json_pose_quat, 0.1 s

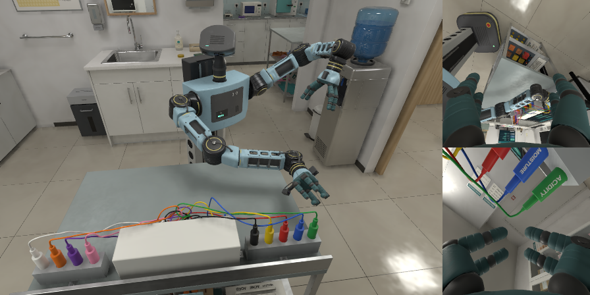R 740 -138 171, 84 -52 11, 44 57 -69, 22, tips 19 -19 109, 19 19 109, -19 19 109, -19 -19 109. L 452 228 287, -1 -41 -91, 100 -3 0, 112, tips 19 66 131, 19 -66 131, -19 -66 131, -19 66 131. Base. Camera 991 -684 734, -66 49 -57, 60 80 -1
{"right": {"position": [0.740, -0.138, 0.171], "rotation": [0.588, -0.071, 0.664, -0.457], "gripper": 0.022, "thumb": [0.019, -0.019, 0.109], "index": [0.019, 0.019, 0.109], "middle": [-0.019, 0.019, 0.109], "ring": [-0.019, -0.019, 0.109]}, "left": {"position": [0.452, 0.228, 0.287], "rotation": [0.145, 0.702, 0.682, -0.149], "gripper": 0.112, "thumb": [0.019, 0.066, 0.131], "index": [0.019, -0.066, 0.131], "middle": [-0.019, -0.066, 0.131], "ring": [-0.019, 0.066, 0.131]}, "base": [0.000, 0.000, 0.000]}

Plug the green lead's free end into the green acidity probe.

{"right": {"position": [0.740, -0.135, 0.177], "rotation": [0.667, 0.063, 0.664, -0.332], "index": [0.019, 0.020, 0.109], "middle": [-0.019, 0.020, 0.109], "ring": [-0.019, -0.020, 0.110]}, "left": {"rotation": [0.144, 0.702, 0.682, -0.149]}}
